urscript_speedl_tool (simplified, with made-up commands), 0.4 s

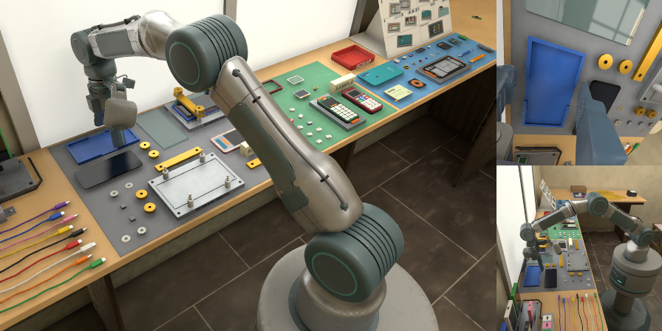R -285 729 849, 11 98 -15, 61 -19 -77, 90. Base. Camera 760, 4 68 73, 100 -6 0

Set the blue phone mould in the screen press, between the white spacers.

speedl(in_tool([-0.003, -0.004, 0.011, 0.01, 0.01, 0.02]), a=5)
rq_move(0)
set_base([0.000, 0.000, 0.000])
